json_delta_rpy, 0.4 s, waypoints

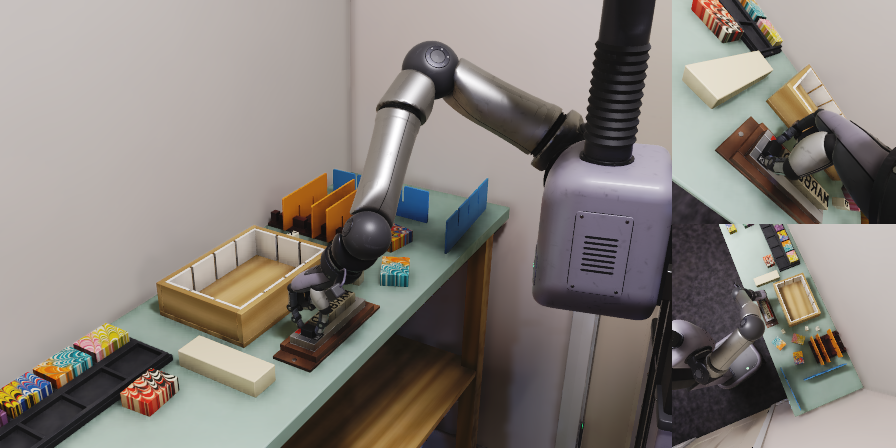R 457 54 46, 0 1 -100, 97 -25 0, 13, tips 13 21 104, 13 55 106, 6 37 53, -9 35 48. Base. Camera 86 1042 734, 28 -85 -44, -95 -31 -1

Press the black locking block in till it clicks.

{"arm": {"position": {"x": -4.9, "y": -0.7, "z": 41.6}, "grip": 0.37, "thumb": {"thumb_x": 0.0, "thumb_y": -11.4, "thumb_z": 0.0}, "index": {"index_x": 0.0, "index_y": 13.4, "index_z": 0.0}, "middle": {"middle_x": 0.0, "middle_y": -0.7, "middle_z": 7.2}, "ring": {"ring_x": 0.0, "ring_y": -1.6, "ring_z": 6.2}}}
